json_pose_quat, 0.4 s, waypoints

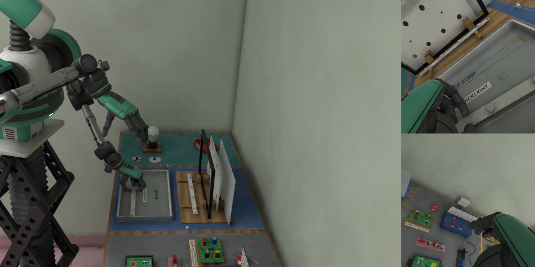R 423 -221 471, 0 0 -100, 100 0 0, 96, tips 15 -12 123, 21 106 124, 4 106 125, -13 107 122, -28 104 102. L 328 173 11, 4 2 -100, -95 -30 -5, 4, tips 18 -33 106, 18 -60 108, 6 -44 67, -10 -42 59, -22 -41 54. Base. Camera 779 -1264 1015, -12 89 -43, 98 17 7
{"right": {"position": [0.423, -0.221, 0.471], "rotation": [0.000, -0.707, -0.707, 0.001], "gripper": 0.096, "thumb": [0.015, -0.012, 0.123], "index": [0.021, 0.106, 0.124], "middle": [0.004, 0.106, 0.125], "ring": [-0.013, 0.107, 0.122], "little": [-0.028, 0.104, 0.102]}, "left": {"position": [0.328, 0.173, 0.011], "rotation": [0.020, -0.805, 0.592, -0.013], "gripper": 0.004, "thumb": [0.018, -0.033, 0.106], "index": [0.018, -0.060, 0.108], "middle": [0.006, -0.044, 0.067], "ring": [-0.010, -0.042, 0.059], "little": [-0.022, -0.041, 0.054]}, "base": [0.000, 0.000, 0.000]}

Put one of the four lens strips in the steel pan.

{"left": {"position": [0.328, 0.171, 0.008], "rotation": [0.011, -0.805, 0.592, -0.028], "gripper": 0.001, "thumb": [0.017, -0.034, 0.105], "index": [0.019, -0.057, 0.107], "ring": [-0.010, -0.041, 0.060], "little": [-0.021, -0.041, 0.054]}}
